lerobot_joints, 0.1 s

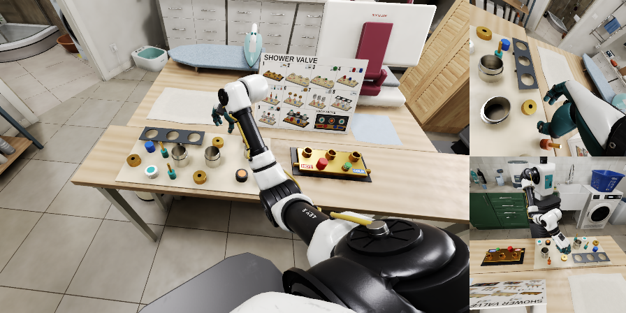R joints 35 14 94 23 -90 -12, 584 -286 119, 0 0 -100, 96 27 0, 44, tips 15 17 125, 24 76 125, 7 76 125, -10 40 66, -21 39 59. Torso joints 335. Base. Camera 82 -42 630, 54 -32 -78, -48 -88 2
{"j1.pos": 34.5, "j2.pos": 14.0, "j3.pos": 94.2, "j4.pos": 23.0, "j5.pos": -90.0, "j6.pos": -11.7, "grip.pos": 46, "thumb_x.pos": 14.6, "thumb_y.pos": 17.2, "thumb_z.pos": 124.5, "index_x.pos": 23.5, "index_y.pos": 76.2, "index_z.pos": 125.4, "middle_x.pos": 6.5, "middle_y.pos": 76.0, "middle_z.pos": 125.2, "ring_x.pos": -9.7, "ring_y.pos": 40.5, "ring_z.pos": 65.7, "little_x.pos": -21.5, "little_y.pos": 39.2, "little_z.pos": 59.2, "t1.pos": 335.2, "forward.pos": 0.0, "left.pos": 0.0, "turn_left.pos": 0.0}

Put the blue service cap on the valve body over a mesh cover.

{"j1.pos": 34.5, "j2.pos": 14.1, "j3.pos": 94.3, "j4.pos": 23.0, "j5.pos": -90.0, "j6.pos": -11.6, "grip.pos": 46, "thumb_x.pos": 14.7, "thumb_y.pos": 16.9, "thumb_z.pos": 124.5, "index_x.pos": 23.5, "index_y.pos": 76.3, "index_z.pos": 125.4, "middle_x.pos": 6.5, "middle_y.pos": 76.1, "middle_z.pos": 125.1, "ring_x.pos": -9.8, "ring_y.pos": 40.7, "ring_z.pos": 65.2, "little_x.pos": -21.2, "little_y.pos": 39.1, "little_z.pos": 58.8, "t1.pos": 335.2, "forward.pos": 0.0, "left.pos": 0.0, "turn_left.pos": 6.0}
